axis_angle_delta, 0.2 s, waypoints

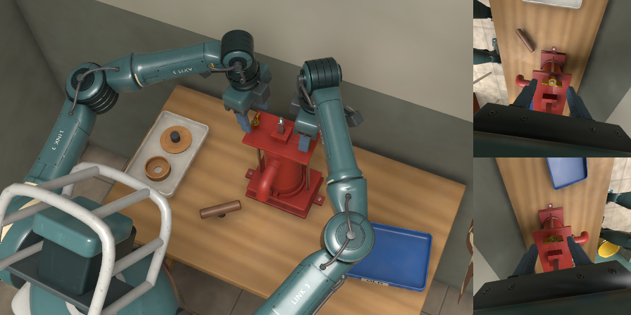R 562 -67 288, -4 10 -99, -96 -27 1, 57. L 539 54 287, 1 -10 -99, 100 6 0, 57. Base. Camera -92 -484 1532, 36 35 -86, 58 -81 -9

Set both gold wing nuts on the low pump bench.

right position: -0.1 0.0 -1.4; rotation: -0.02 -0.01 -1.00 1.3
left position: 0.0 0.0 -1.4; rotation: -0.14 0.65 0.75 0.1
base: 0.0 0.0 0.0
